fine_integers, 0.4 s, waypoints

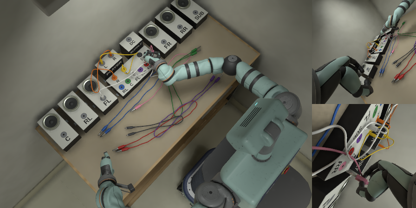R 741 -145 109, 53 -77 -36, 82 57 0, 2, tips 15 28 90, 15 47 92, 6 38 53. L 475 387 230, 23 -13 -97, -84 48 -26, 12, tips 14 -22 90, 14 -57 91, 5 -37 62. Base. Camera 216 390 1421, 23 -25 -94, -73 -68 0
74140,-14534,10932,9252,17625,-6377,210,1480,2765,9049,1540,4718,9193,554,3753,5251,47464,38663,23026,-15029,25799,-3407,1221,1406,-2217,9038,1420,-5736,9141,530,-3660,6239,0,0,0

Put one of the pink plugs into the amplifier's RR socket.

74123,-14556,10393,9248,17653,-6346,60,1780,4986,7622,2070,2564,7552,555,3755,5318,47461,38689,23016,-15028,25801,-3406,1259,1411,-2129,9009,1444,-5724,9097,530,-3665,6254,77,92,0
